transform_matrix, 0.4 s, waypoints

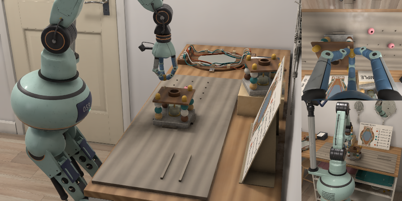R 386 59 948, 0 0 -100, 51 86 0, 12, tips 0 -13 145, 12 7 145, -13 8 145. Base. Camera 832 -1617 1640, -26 87 -42, 96 27 -3
matrix: -0.862 0.506 -0.004 0.386 0.506 0.862 -0.002 0.059 0.002 -0.004 -1.000 0.948; gripper: 0.012; thumb: 0.000 -0.013 0.145; index: 0.012 0.007 0.145; middle: -0.013 0.008 0.145
base: 0.000 0.000 0.000

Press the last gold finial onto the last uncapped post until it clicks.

matrix: -0.862 0.507 -0.003 0.392 0.507 0.862 -0.009 0.048 -0.002 -0.009 -1.000 0.949; gripper: 0.013; thumb: 0.000 0.008 0.132; index: -0.016 -0.009 0.124; middle: 0.015 -0.008 0.124
base: -0.001 0.000 0.000
